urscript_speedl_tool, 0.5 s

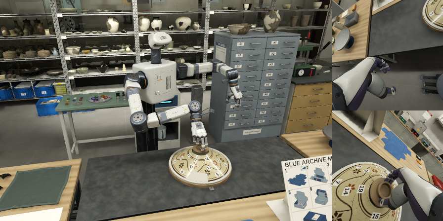R 187 706 1111, 0 100 0, 19 0 -98, 50, tips 16 11 124, 24 76 125, 7 76 125, -10 43 56, -22 42 51. L 466 637 1553, -23 94 26, -62 -34 71, 51, tips 15 -14 125, 24 -80 125, 7 -80 125, -10 -40 66, -22 -39 59. Base. Camera 849, -1 40 92, 100 2 0

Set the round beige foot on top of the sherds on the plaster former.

speedl(in_tool([0.000, 0.000, 0.025, 0.00, 0.00, 0.00]), a=5) # right
rq_move(163) # right
set_thumb([0.000, 0.000, 0.000]) # right
set_index([0.000, 0.000, 0.000]) # right
set_middle([0.000, 0.000, 0.000]) # right
set_ring([0.000, 0.000, 0.000]) # right
set_little([0.000, 0.000, 0.000]) # right
speedl(in_tool([0.000, 0.000, 0.000, 0.00, 0.00, 0.00]), a=5) # left
rq_move(118) # left
set_thumb([0.000, 0.000, 0.000]) # left
set_index([0.000, 0.000, 0.000]) # left
set_middle([0.000, 0.000, 0.000]) # left
set_ring([0.000, 0.000, 0.000]) # left
set_little([0.000, 0.000, 0.000]) # left
set_base([0.000, 0.000, 0.000])
